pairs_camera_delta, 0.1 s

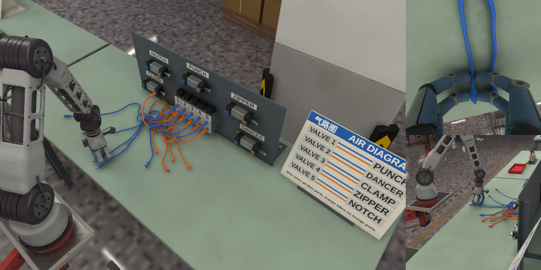R -445 102 1386, 1 74 67, 61 53 -59, 7, tips 18 -11 130, 18 12 131, -18 13 130, -18 -12 131. Base. Camera 1089, -2 -67 -74

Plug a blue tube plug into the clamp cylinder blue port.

position x=+1 y=+2 z=+2 rotation rx=+0.4 ry=-0.2 rz=-0.1 grip=-7 thumb thumb_x=+0 thumb_y=+5 thumb_z=-4 index index_x=+0 index_y=-9 index_z=-6 middle middle_x=+0 middle_y=-9 middle_z=-5 ring ring_x=+0 ring_y=+10 ring_z=-6
